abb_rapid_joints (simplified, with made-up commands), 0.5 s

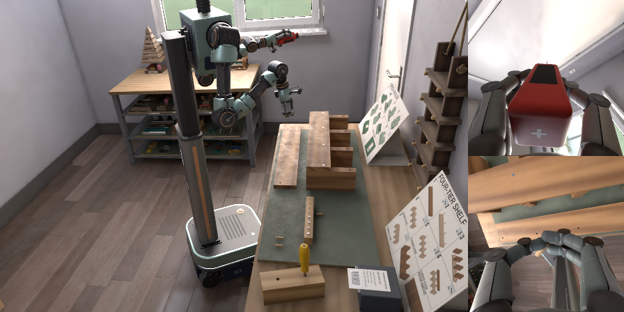R joints -16 11 141 10 -108 136, 350 -252 1047, 25 0 -97, -58 -80 -15, 0, tips 0 -8 129, 12 2 129, -12 8 130. L joints -5 14 128 0 -32 -26, 591 273 1266, 100 -2 1, 2 65 -76, 35, tips 0 25 144, 12 -27 146, -12 -27 146. Torso joints 887. Base. Camera -333 -1708 1784, 22 83 -51, 95 -31 -10
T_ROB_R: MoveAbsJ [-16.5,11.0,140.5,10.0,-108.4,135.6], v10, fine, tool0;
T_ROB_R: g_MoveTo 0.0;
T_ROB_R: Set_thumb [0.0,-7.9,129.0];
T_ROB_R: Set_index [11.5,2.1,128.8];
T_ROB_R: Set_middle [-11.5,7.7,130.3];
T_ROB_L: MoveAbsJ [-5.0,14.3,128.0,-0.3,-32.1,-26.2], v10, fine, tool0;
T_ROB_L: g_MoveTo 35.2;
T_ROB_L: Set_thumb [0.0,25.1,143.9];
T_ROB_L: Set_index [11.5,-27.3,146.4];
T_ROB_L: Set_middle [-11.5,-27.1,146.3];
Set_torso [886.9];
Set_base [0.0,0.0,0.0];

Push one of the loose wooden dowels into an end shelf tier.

T_ROB_R: MoveAbsJ [-16.7,12.0,140.6,11.0,-108.0,136.4], v60, fine, tool0;
T_ROB_R: g_MoveTo 0.5;
T_ROB_R: Set_thumb [0.0,-3.8,126.8];
T_ROB_R: Set_index [11.5,1.0,128.3];
T_ROB_R: Set_middle [-11.5,0.8,126.3];
T_ROB_L: MoveAbsJ [-5.0,13.8,128.3,-0.3,-32.4,-26.9], v60, fine, tool0;
T_ROB_L: g_MoveTo 20.1;
T_ROB_L: Set_thumb [0.0,-8.1,128.2];
T_ROB_L: Set_index [11.5,0.8,136.4];
T_ROB_L: Set_middle [-11.5,0.0,136.3];
Set_base [10.4,22.2,0.6];
